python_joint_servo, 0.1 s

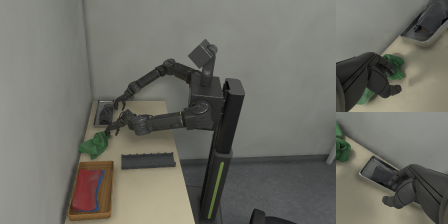R joints 88 55 -112 92 54 -34 60, 603 -269 105, 5 11 -99, 100 5 5, 26, tips 13 20 104, 18 58 106, 4 58 105, -10 59 102, -23 61 92. L joints 73 3 -106 67 34 -58 92, 601 -65 33, 8 -5 -100, -100 -2 -8, 29, tips 12 -18 104, 19 -60 106, 3 -60 105, -11 -60 102, -24 -61 92. Torso joints 734. Base. Camera 195 1270 1069, 3 -85 -52, -99 -8 7
right.servo_j([1.531, 0.957, -1.955, 1.610, 0.943, -0.586, 1.045])
right.gripper.move(0.026)
right.move_thumb(0.013, 0.020, 0.104)
right.move_index(0.018, 0.058, 0.106)
right.move_middle(0.004, 0.058, 0.105)
right.move_ring(-0.010, 0.059, 0.102)
right.move_little(-0.023, 0.061, 0.092)
left.servo_j([1.270, 0.044, -1.849, 1.163, 0.594, -1.013, 1.611])
left.gripper.move(0.029)
left.move_thumb(0.012, -0.018, 0.104)
left.move_index(0.019, -0.060, 0.106)
left.move_middle(0.003, -0.060, 0.105)
left.move_ring(-0.011, -0.060, 0.102)
left.move_little(-0.024, -0.061, 0.092)
torso.move(0.734)
base.move(0.000, 0.000, 0.000)

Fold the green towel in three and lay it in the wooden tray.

right.gripper.move(0.025)
right.move_index(0.018, 0.059, 0.106)
left.servo_j([1.263, 0.033, -1.847, 1.132, 0.608, -1.000, 1.591])
left.gripper.move(0.030)
left.move_thumb(0.011, -0.017, 0.104)
left.move_index(0.017, -0.060, 0.106)
left.move_ring(-0.011, -0.062, 0.103)
left.move_little(-0.023, -0.062, 0.092)
